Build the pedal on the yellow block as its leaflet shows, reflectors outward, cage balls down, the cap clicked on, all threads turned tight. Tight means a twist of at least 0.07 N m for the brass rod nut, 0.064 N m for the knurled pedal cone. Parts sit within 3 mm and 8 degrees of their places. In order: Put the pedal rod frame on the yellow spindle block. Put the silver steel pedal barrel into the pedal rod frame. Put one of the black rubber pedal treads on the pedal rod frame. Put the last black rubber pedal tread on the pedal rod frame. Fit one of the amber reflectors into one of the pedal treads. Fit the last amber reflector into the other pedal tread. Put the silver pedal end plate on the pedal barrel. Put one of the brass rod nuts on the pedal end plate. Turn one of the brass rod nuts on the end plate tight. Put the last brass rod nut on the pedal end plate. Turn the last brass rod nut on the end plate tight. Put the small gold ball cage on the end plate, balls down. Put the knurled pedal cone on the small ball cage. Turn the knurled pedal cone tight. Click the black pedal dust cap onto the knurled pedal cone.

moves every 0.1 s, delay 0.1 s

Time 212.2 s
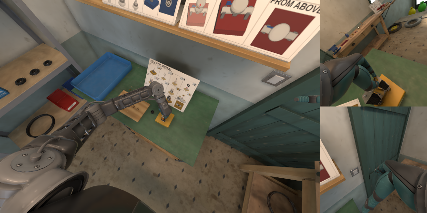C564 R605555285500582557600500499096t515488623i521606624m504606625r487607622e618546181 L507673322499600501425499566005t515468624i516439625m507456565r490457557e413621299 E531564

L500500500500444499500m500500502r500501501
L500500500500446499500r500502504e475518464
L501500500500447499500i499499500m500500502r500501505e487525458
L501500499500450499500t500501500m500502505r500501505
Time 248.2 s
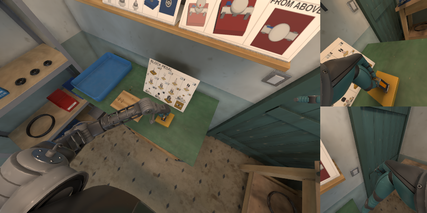C564 R605556285500582557600500499096t515488623i521606624m504606625r487607622e618546181 L508674322500600499407500463003t516466624i516440625m506456572r490460563e403632279 E531564

L501500501500501500500t500494498i501504499m500500497r500500497
L501500501500504500500t500492498i500504499m500500497r500500497
Lt501491497i501504498m500500497r500500497
Lt501490497i501505498m500500497
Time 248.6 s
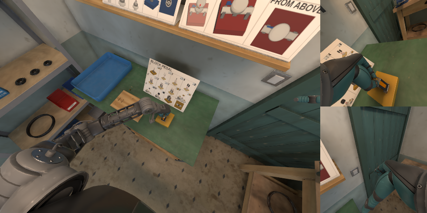C564 R605556285500582557600500499096t515488623i521606624m504606625r487607622e618546181 L508674322500600499406499466001t516465624i516443624m506456568r490459560e403631280 E531564

L500500500500502500500t500492498i500504499
L500500500500520500500t500498500i500501500m500500501r500500501
L501501500500540500500t500502500i500499500m500500502
L500500502500550500500t500501500e513483532
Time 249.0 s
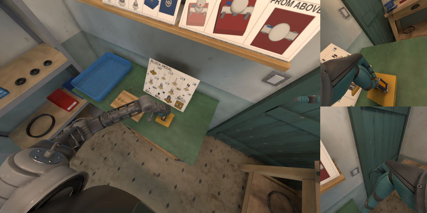C564 R605556285501582557600500499096t515488623i521606624m504606625r487607622e618546181 L508674321499600500400499495002t517466624i516442624m506456567r490459559e403627287 E531564

L500500501500553500500
L501500500499554499500
L501500501499555500500i500501500
L501499500500556500500
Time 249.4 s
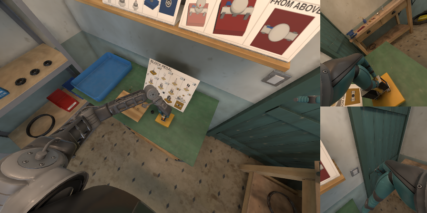C564 R605556285501582557600500499096t515488623i521606624m504606625r487607622e618546181 L508675322500600500427500569003t516467624i516441624m506456568r490459560e415622298 E531564

L501499499500554500500
L500500499499522500500
L500500500499478500500
L497501499500452500500
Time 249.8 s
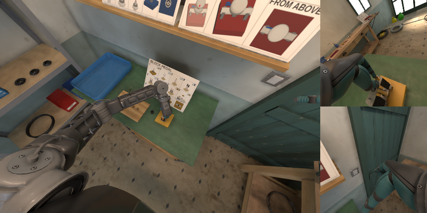C564 R605555285501582557600500499096t515488623i521606624m504606625r487607622e618546181 L509674322501600500457500590003t516467624i516442624m506456568r490459560e425620303 E531564

L498500500500444500500
L500500500500444499500
L500500500500447499500
L500500499500449499500e476512472
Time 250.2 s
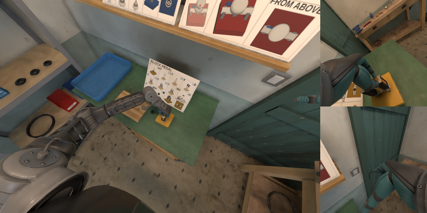C564 R605556285500582557600500499096t515488623i521606624m504606625r487607622e618546181 L508675322500600501405500531003t515467624i516442624m506456568r490459560e408624294 E531564

L500499499500449499500t501499500
L500499499500456499500
L501499500501476499500
L501499501501492499500t501498499i500501500
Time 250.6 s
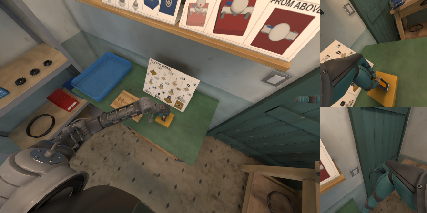C564 R605555285500582557600500499096t515488623i521606624m504606625r487607622e618546182 L508674322500600500407500464003t516467624i516442624m506456568r490459560e401630281 E531564

hold
hold
Lt499500500i499497501m500500506r500501506
L500500500500501501500t499496499i500501499m500500505r500501505
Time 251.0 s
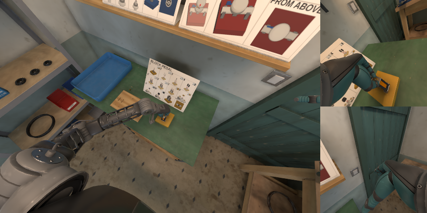C564 R605555285501582557600500499096t515488623i521606624m504606625r487607622e618546181 L508674322501600501407501463003t516467624i516442624m506456568r490459560e401630280 E531564

Lt500491498i501506498m500500501r500500501
L500500500500505500500t500490497i501508497m500500497r500500497
L501501500500522500500i501507498
L501501501500541500500m500500497r500500497e504483529
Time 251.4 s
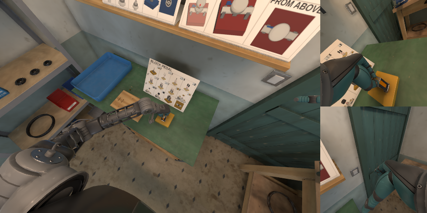C564 R605556285501582557600500499096t515488623i521606624m504606625r487607622e618546182 L508674322500600501405500470000t516465623i516443624m506456570r490460562e401630281 E531564

L501500501500550500500m500500497r500500497
L501500500500551500500m500500497
L501500501500553500500m500500497r500499497
L501500500499556501500
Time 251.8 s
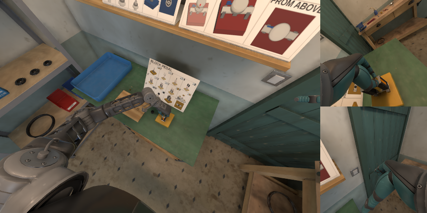C564 R605555285501582557600500499096t515488623i521606624m504606625r487607622e618546182 L508674322500600501414500551000t516465623i516443624m506456566r490459558e409622297 E531564

L501500500499557501500m500500497
L501500500499556501500r500499499
L501500500499540501500
L501500500500518501500i501507498m500499499r500499499
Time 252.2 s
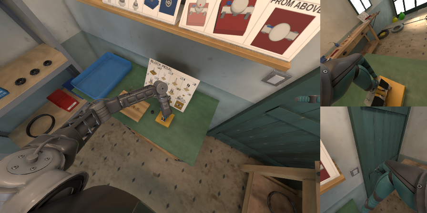C564 R605555285501582557600500499096t515488623i521606624m504606625r487607622e618546182 L508674322500600500468500595000t516465623i516443624m507456564r490458556e424618304 E531564

L500500500
hold
L501500500500500500500
Lt500496499i501504499
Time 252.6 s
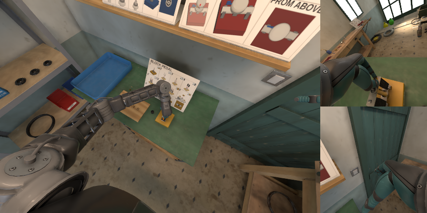C564 R605555285500582557600500499096t515488623i521606624m504606625r487607622e618546182 L508674321500600500476500597001t516464623i516443624m507455563r490457556e429617305 E531564

Lt500499500i500501500
L501500500500489500500t500501500i500499500
L500501500500467500500
L499501500500450500500
L498500500500444499500
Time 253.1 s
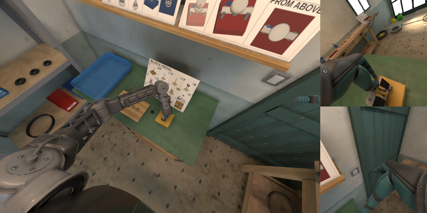C564 R605555285500582557600500499096t515488623i521606624m504606625r487607622e618546181 L508674322500600500446500584003t516466624i516441625m507455563r490457556e418620301 E531564

L499500500500443499500
L500500499500445499500t501498500e463510471
L500500499500446499500e476520462
L500500499500446499500e487525457
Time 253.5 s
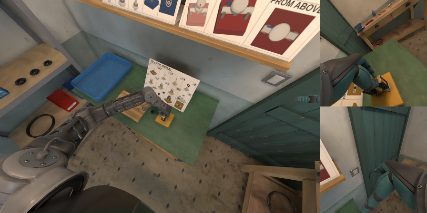C564 R605556285500582557600500499096t515488623i521606624m504606625r487607622e618546181 L508674322499600500401499516003t516466624i516441625m507455563r490457556e403626288 E531564

L500500499501453499500t501498499
L500499500501473499500
hold
Li500501500
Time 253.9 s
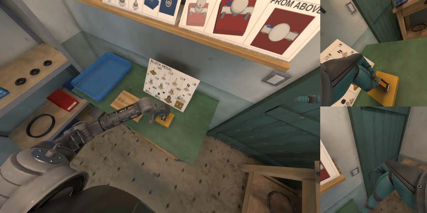C564 R605556285500582557600500499096t515488623i521606624m504606625r487607622e618546182 L507674322500600500407500464004t516467624i516441625m507455563r490457556e402632279 E531564

Lt501496499
L501501499t499501501i499498501m500501511r500502510
L501501499t499497499i500502499
L501501499t500493498i501507498m500500505r500501505
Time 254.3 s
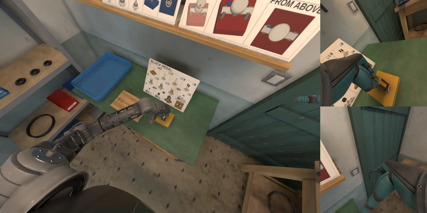C564 R605556285500582557600500499096t515488623i521606624m504606625r487607622e618546181 L508674322500600501407501463004t516467624i516440625m507457569r490459561e402632278 E531564

L500501499t500490497i501509497m500500497r500500497
L500501499500507500500m500500497r500500497
L501501499500527501500t501490498m500500497r500500497
L501501500500544501500t502492498i501506498m500500497r500500497e505481533
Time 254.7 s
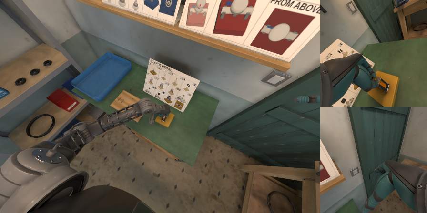C564 R605556285501582557600500499096t515488623i521606624m504606625r487607622e618546182 L508675321500600501404500472001t514466623i516443624m507456569r490459561e402629283 E531564

L501500502500551500500t502491498i501506498
L501500500500553500500m500500497r500499497
L501500500500555500500m500500497
L502500500499557500500i501507498m500500497r500499498
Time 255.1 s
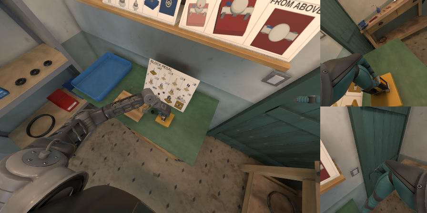C564 R605556285501582557600500499096t515488623i521606624m504606625r487607622e618546181 L508675321500600502411499546000t517465624i516443624m507456566r490459558e411623296 E531564

L502500500499558501500
L501501500499554501500t498492497m500499498r500499499
L501500500499533501500
L501500500500512501500
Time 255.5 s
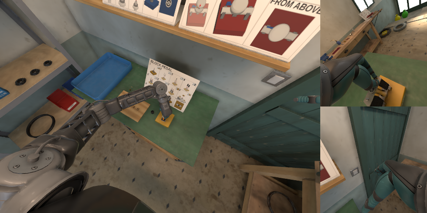C564 R605556285501582557600500499096t515488623i521606624m504606625r487607622e618546181 L508674321500600500471500596000t518464624i516443625m507455563r490458556e428619304 E531564

L501501500500503500500
L501500500t497491498i502509497
hold
Lt497492498i501508497
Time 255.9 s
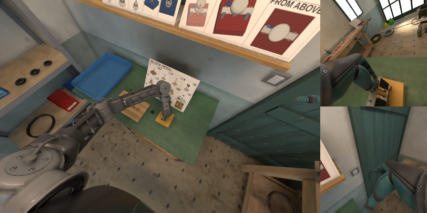C564 R605556285501582557600500499096t515488623i521606624m504606625r487607622e618546181 L508674321500600500476500597000t517464624i516443625m507455562r490457556e429618304 E531564

Lt499497499i500504499
L501501500500498500500t501501500i499500500
L502501500500482500500t501502500i500498500
L501501500500461500500
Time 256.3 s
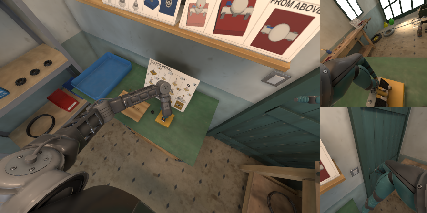C564 R605556285500582557600500499096t515488623i521606624m504606625r487607622e618546181 L508674321500600500474500597001t517465624i516442625m507455562r490457556e429618304 E531564

L499501500500448499500
L498501499500443499500t500499499
L499501499500444499500
L499500500500447499500e466510472
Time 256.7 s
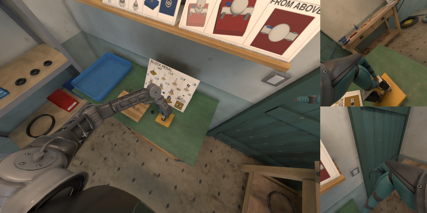C564 R605556285500582557600500499096t515488623i521606624m504606625r487607622e618546181 L508675322499600501418499558004t517467624i516441625m507455562r490457556e412623297 E531564

L500499500500448499500
L500500499500448499500t500499500
L500500500501457499500
L500500500501476499500t501497499
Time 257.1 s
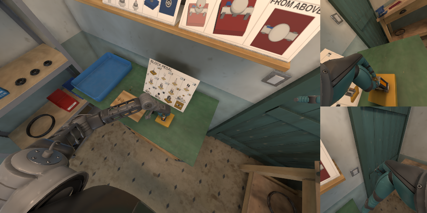C564 R605556285500582557600500499096t515488623i521606624m504606625r487607622e618546181 L508675322499600500401499483005t517468624i516441625m507455562r490457556e401628285 E531564

Lt501496499
L500500501
Lm500500501
hold
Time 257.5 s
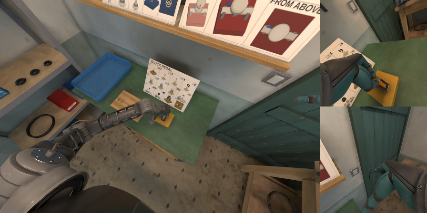C564 R605556285500582557600500499096t515488623i521606624m504606625r487607622e618546181 L508675322500600501407500463004t517466623i516441625m507455562r490457556e401630280 E531564

Lt498501501i499498501m500501503r500501503
L500500501t498500500i499500500m499501511r500502510
L499500502t498496499i500504499m499501509r500502508
L499500502500501500500t499492497i501508497m500500502r500500501
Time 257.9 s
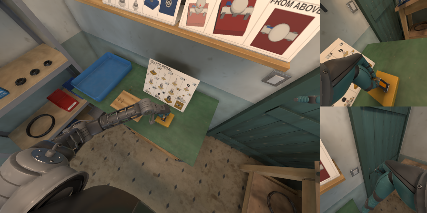C564 R605556285501582557600500499096t515488623i521606624m504606625r487607622e618546181 L508675322500600501407500463004t516467624i516440625m506457570r490459562e401630281 E531564

Lt499496499i500503499m500500497
L500500501500514500500t499496499i500503499e500494510
L500500500500535501500m500500497r500500497
L500500501500549501500t499494499i500504499m500500497e509482532
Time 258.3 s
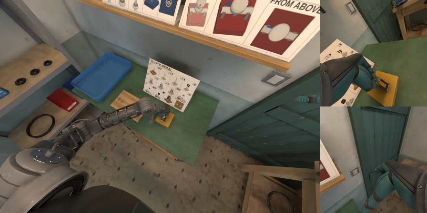C564 R605556285501582557600500499096t515488623i521606624m504606625r487607622e618546182 L507675322500600500402500478002t516466624i516443624m506457569r490459561e401627286 E531564

L501500502500553500500t499493498m500500497r500499497
L502500501500554500500t498492498i501506498m500500497
L501500501500556500500t497491497i501507497r500499498
L502500500499557500500m500499498r500499498
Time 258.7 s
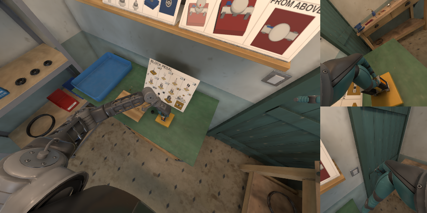C564 R605556285501582557600500499096t515488623i521606624m504606625r487607622e618546182 L507674322500600502416499554001t518465624i516443624m507456565r490458558e412621298 E531564

L502500500499557501500m500499498
L501499500499547501500i502509497
L500499499499525501500
Lt501495499i501506499
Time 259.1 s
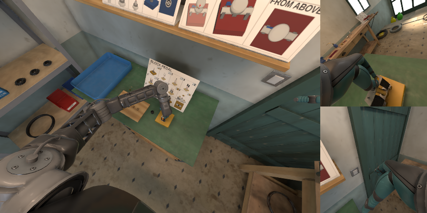C564 R605555285501582557600500499096t515488623i521606624m504606625r487607622e618546181 L508674322501600500473500596000t515463623i516444624m507455563r490457556e428618305 E531564

L499500500500501501500t501499500i500502500
Lt501500500i499501500m500500502r500500501
Lm500500503r500501502
Li500501500m500500501r500500501
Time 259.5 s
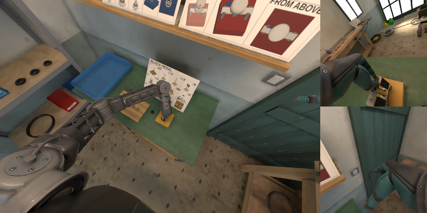C564 R605556285501582557600500499096t515488623i521606624m504606625r487607622e618546181 L508674322500600500476500597000t515464623i516443625m507455564r490457556e429618305 E531564

Li501500500m500500498r500500499
L499500500500489500500t500502500i500498500m500500498
L499501500500467500500
L498501500500450499500
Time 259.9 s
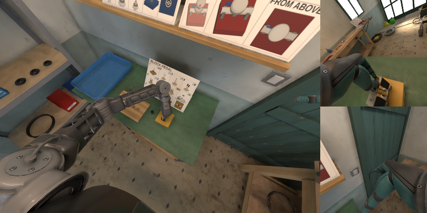C564 R605556285501582557600500499096t515488623i521606624m504606625r487607622e618546181 L508674322500600500463500593002t515465623i516442625m507455563r490457556e423619303 E531564

L499500499501444499500
L500500499501443499500
L500500500500445498500e463510473
L500500500500446498500t500499500e476519463
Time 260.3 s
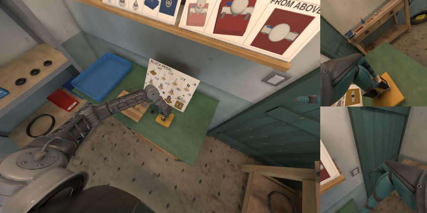C564 R605556285500582557600500499096t515488623i521606624m504606625r487607622e618546181 L508674322499600501411498545003t515467623i516441625m507455563r490457556e409622296 E531564

L500500499500446499500e487524458
L501500499500453498500
L500500500500473498500t501498500
L500500500500491500500
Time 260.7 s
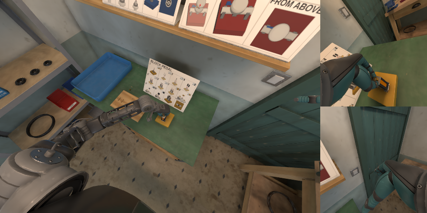C564 R605556285500582557600500499096t515488623i521606624m504606625r487607622e618546181 L507675322500600500406500466004t514467624i516441625m507455563r490457556e402631279 E531564

hold
L501500500t501498499
Lt501498499
hold
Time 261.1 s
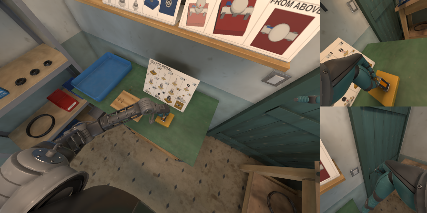C564 R605556285500582557600500499096t515488623i521606624m504606625r487607622e618546181 L507675322500600500407500463003t515466623i516441625m507455563r490457556e402632279 E531564

hold
L500500499t500500501m499501511r500502510
L500500498t500496499i500504499m500501510r500502509
L500500499501501499500t501492498i501508498m500500504r500501503
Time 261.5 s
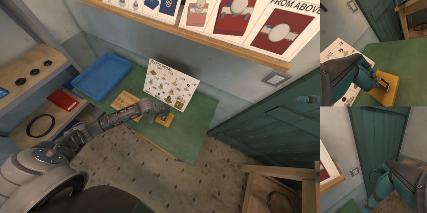C564 R605556285501582557600500499096t515488623i521606624m504606625r487607622e618546181 L507674322500600500407500463002t515466624i516442625m506457571r490460563e402632278 E531564

L500500500500505500500t501491497i501508497m500500497r500500497
L500501500500522500500t501491497i501508497
L501501500500541500500m500500497r500500497e502482531
L500501501500550500500m500500497r500499497
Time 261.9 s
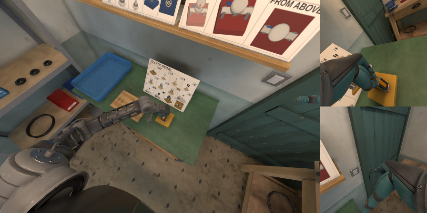C564 R605556285501582557600500499096t515488623i521606624m504606625r487607622e618546181 L507675322500600501400500495000t515465623i516443624m506457568r490460560e402627286 E531564

L501500500500553500500t501492498m500500497
L501500499500555500500m500500497r500499498
L502500499500557501500
L501500500500557501500
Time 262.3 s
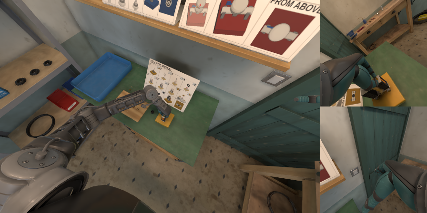C564 R605555285501582557600500499096t515488623i521606624m504606625r487607622e618546181 L508674322501600501428500569000t516465623i516443624m507456564r490458557e415622299 E531564

L501500500499556501500m500499498r499499499
L500500500499538501500
L500500500500515501500
hold
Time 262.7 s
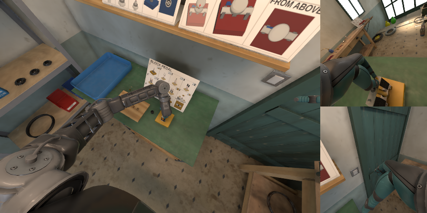C564 R605555285501582557600500499096t515488623i521606624m504606625r487607622e618546181 L508674321501600500474500597000t517465624i516443624m507455563r489457556e427618304 E531564

Lt498491498
L501500500
Lt500496499i501504499
Lt501500500i500501500
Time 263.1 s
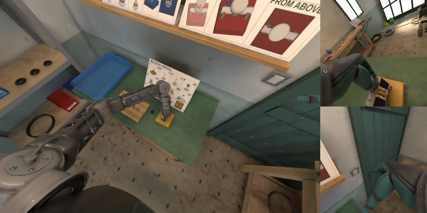C564 R605555285500582557600500499096t515488623i521606624m504606625r487607622e618546181 L508674321500600500475500597000t516464624i516443624m507455563r489457556e428618304 E531564

L501501500500487500500t501502500i500499500
L500501500500465500500
L498501499500449499500
L498501499500444499500
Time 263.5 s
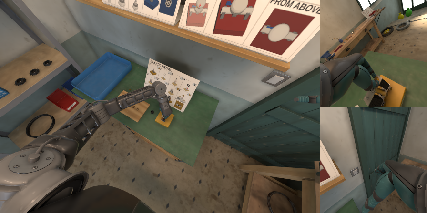C564 R605555285500582557600500499096t515488623i521606624m504606625r487607622e618546181 L508674322500600501435499576003t516467624i516441624m507455563r489457556e417621300 E531564

L499500500500444499500
L500500500500446498500t500498499e465510472
L500500500499448498500
L500500499499449499500i500501500
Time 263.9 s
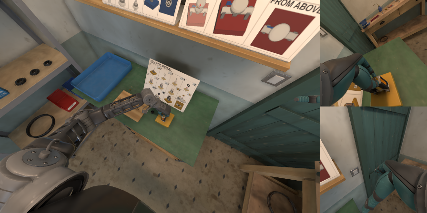C564 R605555285500582557600500499096t515488623i521606624m504606625r487607622e618546181 L507675322500600501401500515003t516467624i516441624m507455563r489457556e405624292 E531564

L500499500500454499500e494518467
L500499500501472499500
Lt502498499
L500500501501498500500i500502499
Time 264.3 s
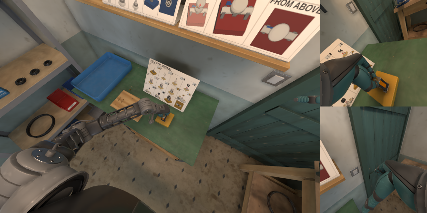C564 R605556285500582557600500499096t515488623i521606624m504606625r487607622e618546181 L507675322501600500407501463004t515467623i516441625m507455562r489457556e401631280 E531564

hold
Lt501497500
hold
Lt499501501i499498501m500501511r501503510
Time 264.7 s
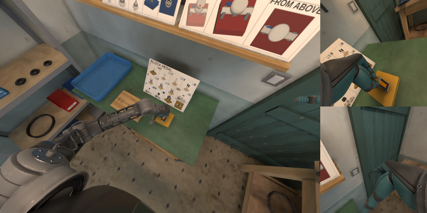C564 R605556285501582557600500499096t515488623i521606624m504606625r487607622e618546181 L507675322501600501407501463003t516467624i516442624m507455563r489457556e401631279 E531564

L500500500499500501500t499498499i500502499r501502509
L500500500499501501500t500493498i501506498m500500505r500501504
Lt500491497i501509497m500500497r500500497
L500500500500503500500i501507498m500500497r500500497
